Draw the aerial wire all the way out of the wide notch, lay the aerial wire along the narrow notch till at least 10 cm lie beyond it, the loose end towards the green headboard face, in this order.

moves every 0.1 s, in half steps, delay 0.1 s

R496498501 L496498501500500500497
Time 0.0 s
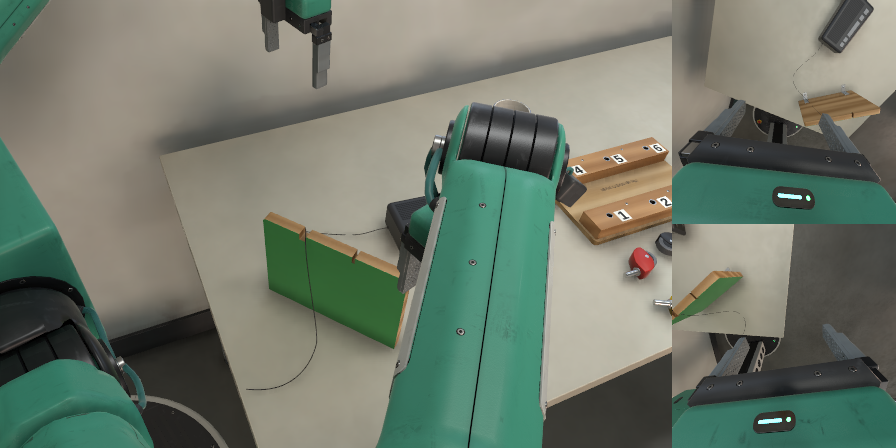C547 R529621327500600500562500421110e497569240 L485618438500600500563500422110e403577482

L498504492500494500500
L500514482500486500487
L501526467500476500500
R498498498 L503536456500468500487
L505544446500464498500
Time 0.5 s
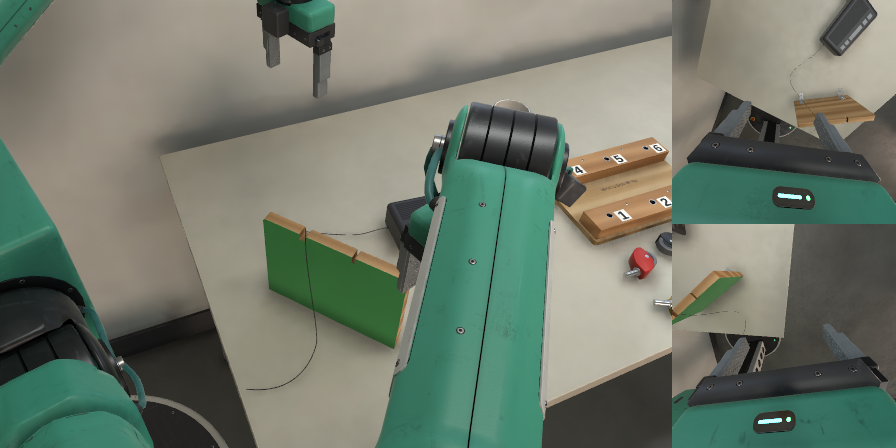C547 R529621327500600500562500421110e497569240 L486623431500600500575500433081e406577480

L506552438500462498486
L505554434500462500500
L507556431500464500487e542502473
L507554433500464498500e541502471
L505554436500462498486e541504471
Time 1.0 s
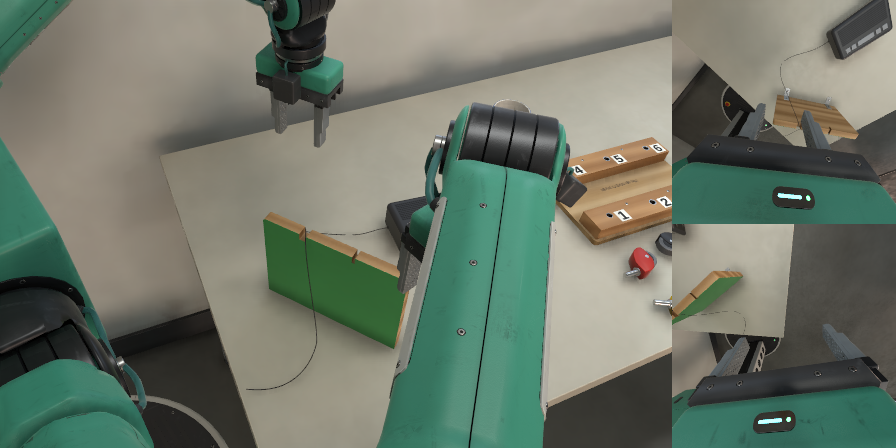C547 R529621327500600500562500421110e497569240 L488638414500600501593500462054e416578474

L505552446498462500500e538508474
L504552458498464500487
L500548471500464498500
L498542482500462498497
L498532492500466500500
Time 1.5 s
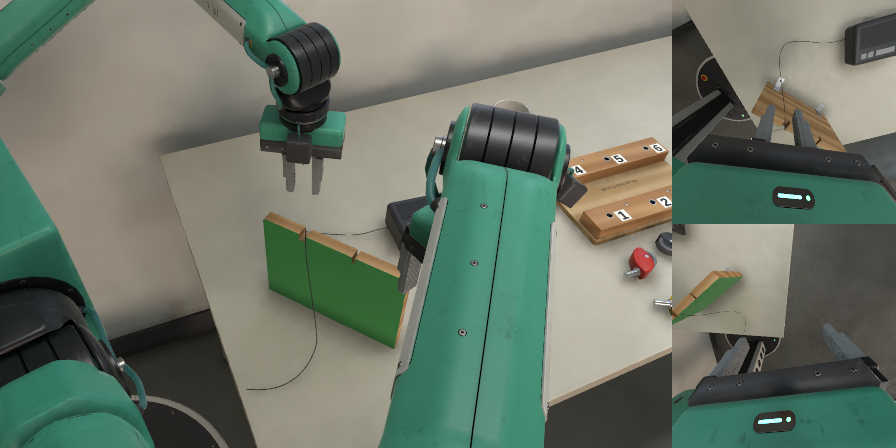C547 R529621327500600500562500421110e497569240 L489651404500600500600500496024e423580468

L498524498500472500500
L498514498500482498500
hold
L496500501
hold
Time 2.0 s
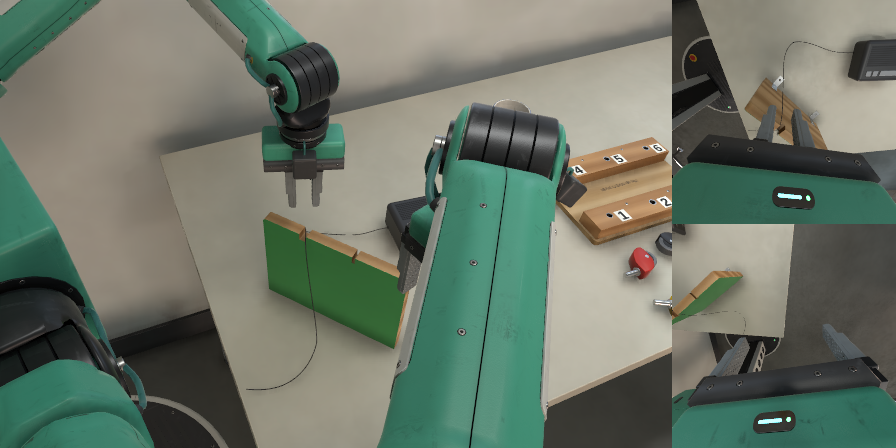C547 R529621327500600500562500421110e497569240 L489655404500600500600500510024e424581468

hold
hold
hold
L494496501
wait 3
L496516501
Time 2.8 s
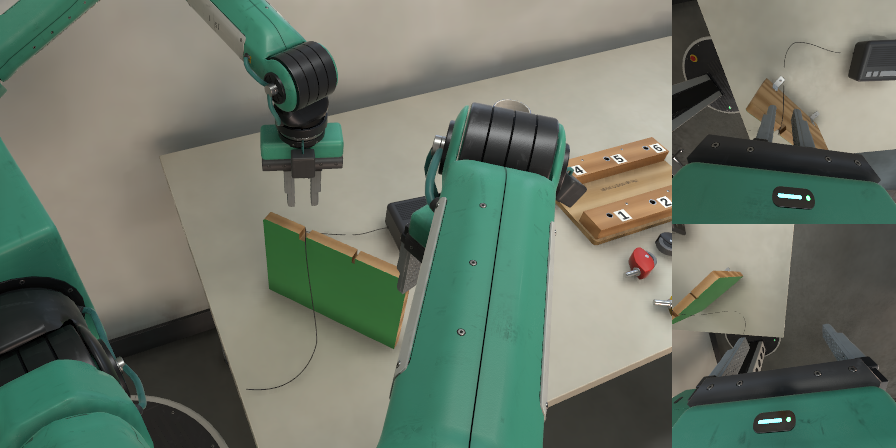C547 R529621327500600500562500421110e497569240 L489655404500600500600500510024e424581468

L494536501
L494552501498498500500
L496556501
L496556501e514528499
L498552500500500500500e514524497
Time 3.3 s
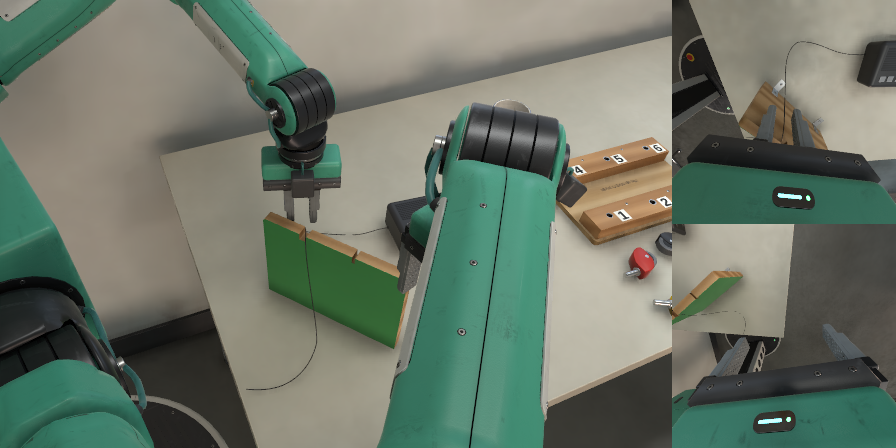C547 R529621327500600500562500421110e497569240 L489668404500600500599500511024e426587469

L498540500e512520498
L498528498
L496514501
hold
hold
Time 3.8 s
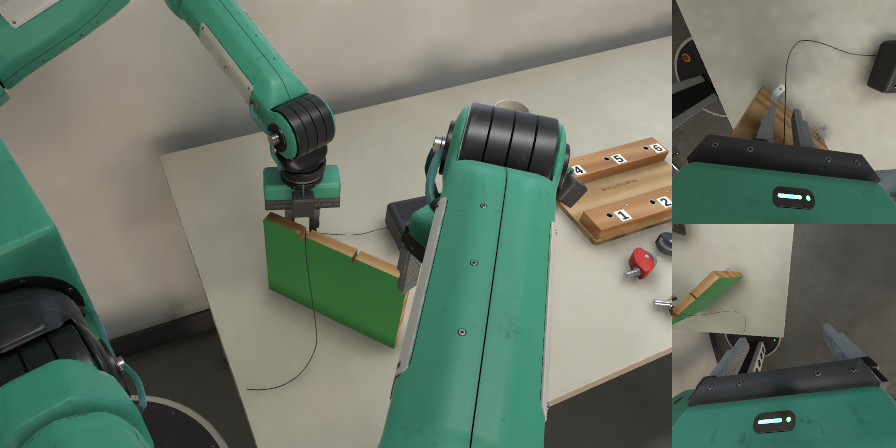C547 R529621327500600500562500421110e497569240 L488675404500600500599500511024e428590469

L498498498500500500476
hold
hold
hold
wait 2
L496486501500510500500
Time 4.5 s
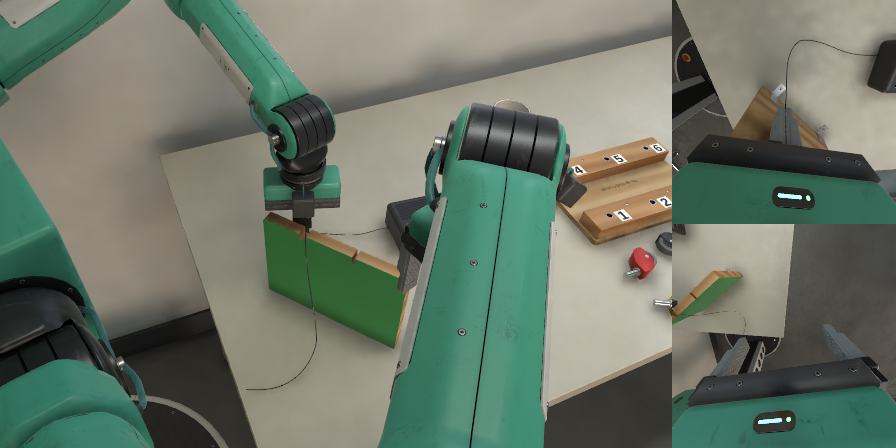C547 R529621327500600500562500421110e497569240 L488675404499600500599501511000e428590469

L498472502500522500500
L500456500500530498500
L505448497500536498500
L518448488500540500500
L533458481500540500500
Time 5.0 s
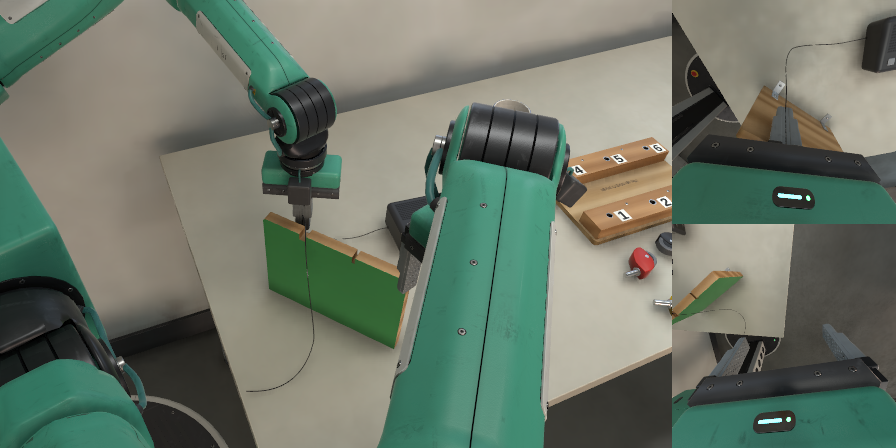C547 R529621327500600500562500421110e497569240 L490666404500600500599500487000e427587469

L545474472500540500500
L551490469500540500500
L552500467500540500500
L551502469500540498500
L545508472500540498500
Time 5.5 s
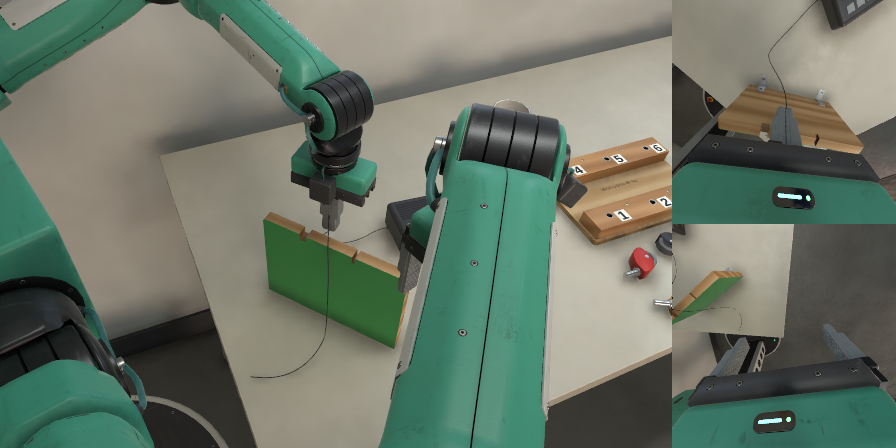C547 R529621327500600500562500421110e497569240 L503661396499600500587501451000e437591459

L540512476500540498500
L533514479500540498500
L525514485500538498500
L516514489500534498500e518514478
L511512492500526500500
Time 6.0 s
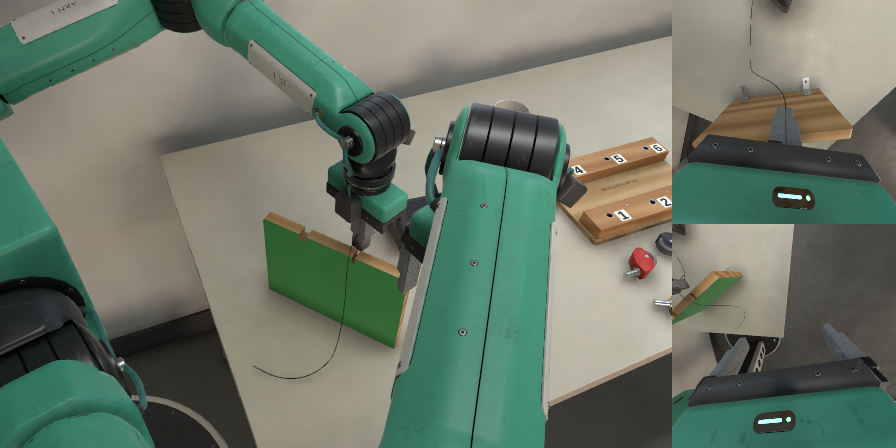C547 R529621327500600500562500421110e497569240 L512665390500600499565500424000e443597452

L504506497500514500500
hold
hold
hold
L500498498502510498500
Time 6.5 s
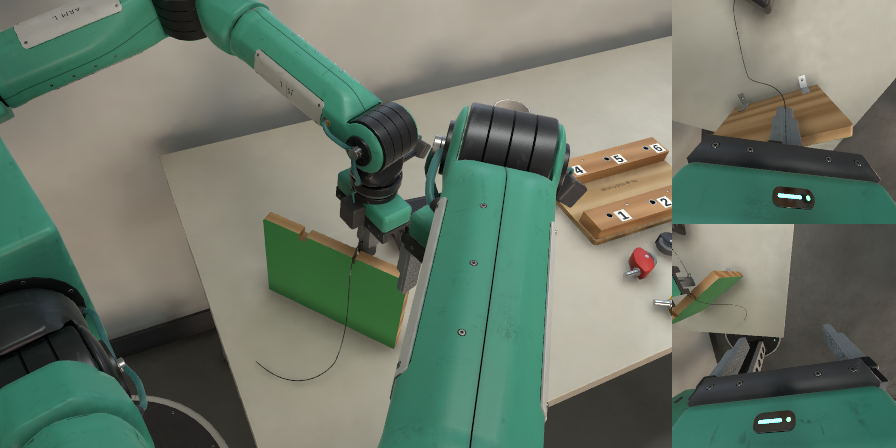C547 R529621327500600500562500421110e497569240 L513667389499600499557500418000e444598451

L502500498500520498500
L502500498500526500500
L502502500500524500500
L500506498500514500500
L498512498
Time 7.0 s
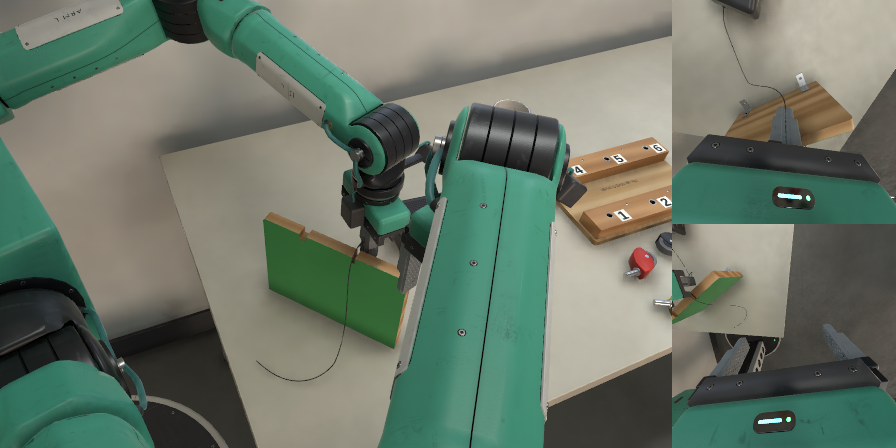C547 R529621327500600500562500421110e497569240 L514667389500600500542500409000e445599450

L496514501
L496514501
L498514500
L498512500
L498508500
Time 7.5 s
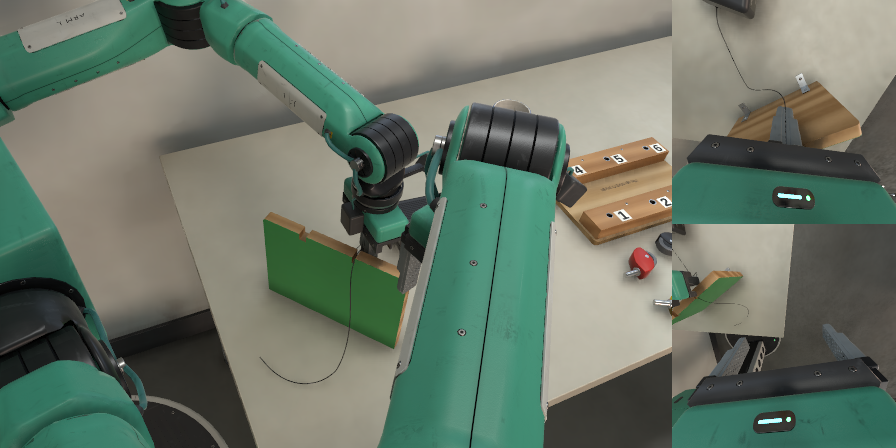C547 R529621327500600500562500421110e497569240 L514672389500600500542500409000e445601450

hold
hold
hold
L496498501500502498516
hold
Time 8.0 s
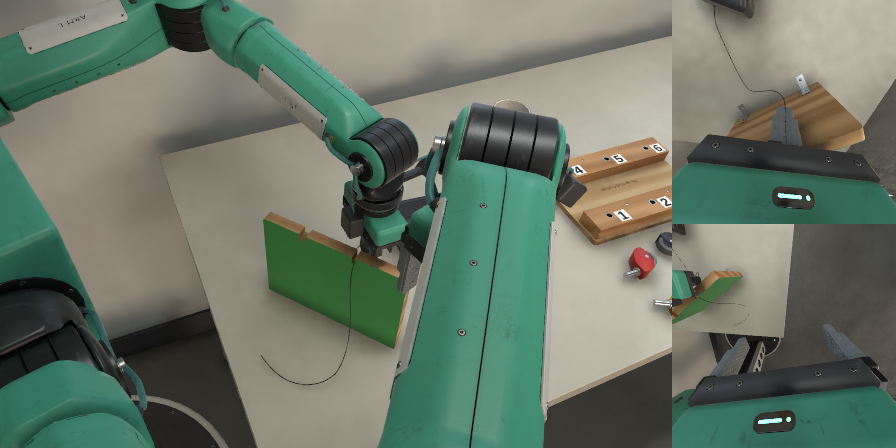C547 R529621327500600500562500421110e497569240 L514672389500600500541500409014e445602450

L496496501500500500500
hold
L498496500
L500496502
L499486504
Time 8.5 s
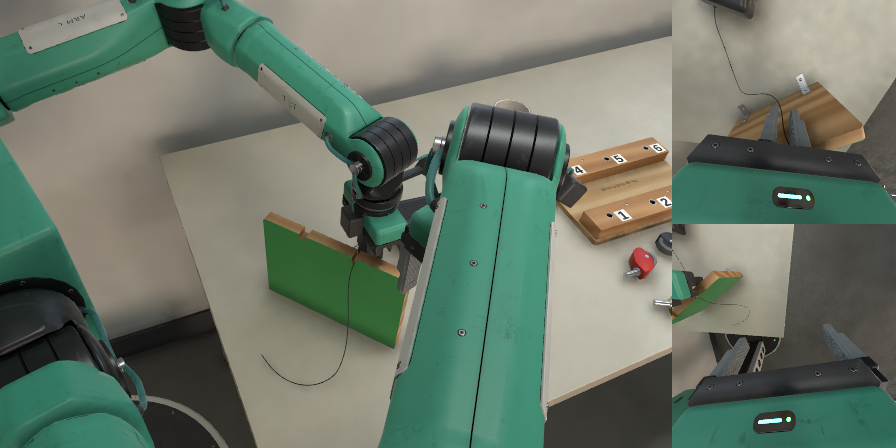C547 R529621327500600500562500421110e497569240 L515672389500600500541500409016e445602450

L498472502
L498452502
L496432501
L496420501
L496412501
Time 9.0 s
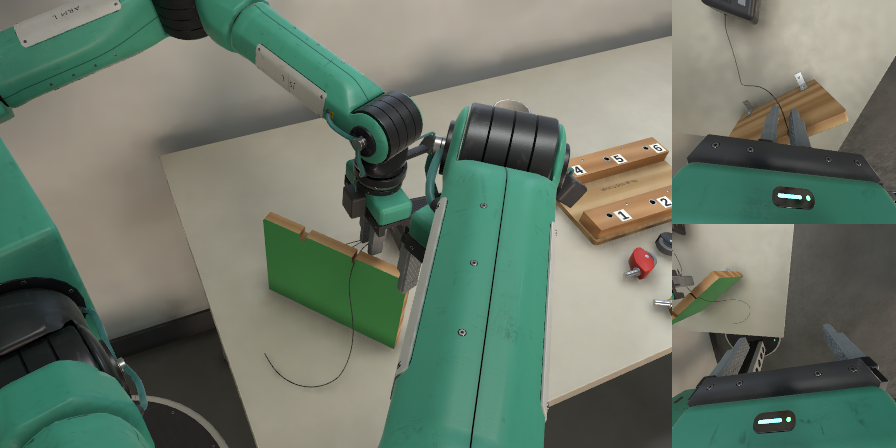C547 R529621327500600500562500421110e497569240 L515659389500600500541500409016e443595450

L498414500500500500540
L498422500500500500540
L498436500500500500540e495464487
L496448501500500500540e498472488
L496464499500500500540
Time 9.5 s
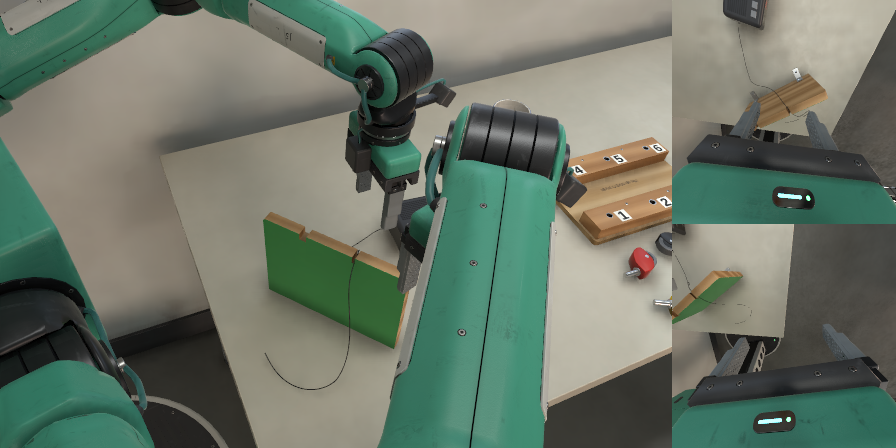C547 R529621327500600500562500421110e497569240 L515640389500600500541500409088e441585448

L496484499500500500521
hold
hold
hold
hold
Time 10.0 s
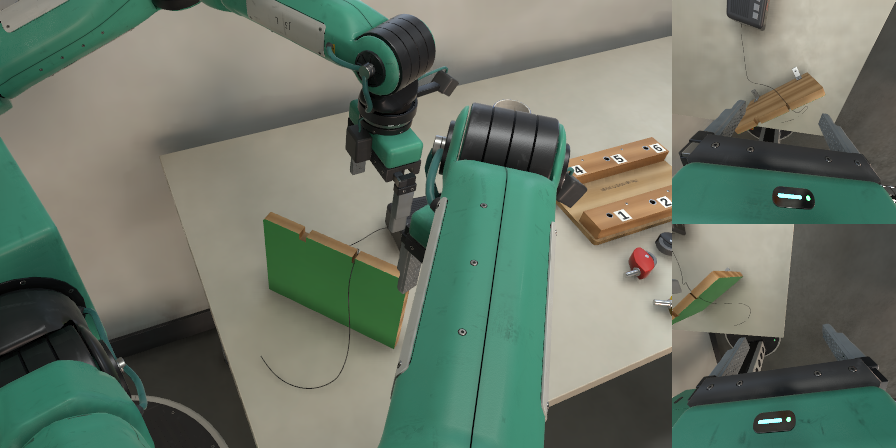C547 R529621327500600500562500421110e497569240 L515638389500600500541500409109e441585448

hold
hold
hold
hold
hold
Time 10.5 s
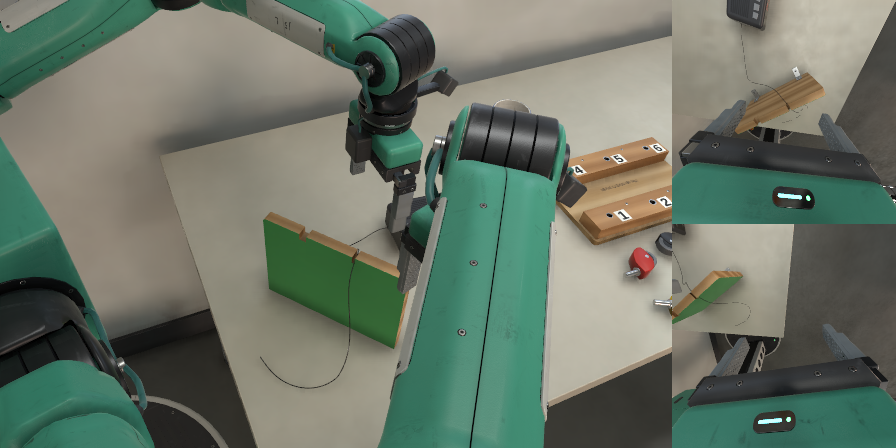C547 R529621327500600500562500421110e497569240 L515638389500600500541500409109e441585448

hold
hold
hold
hold
hold
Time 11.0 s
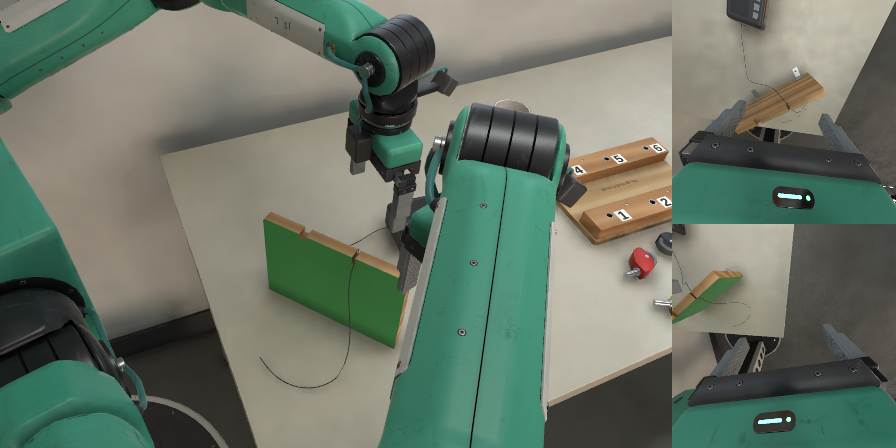C547 R529621327500600500562500421110e497569240 L515638389500600500541500409109e441585448

done
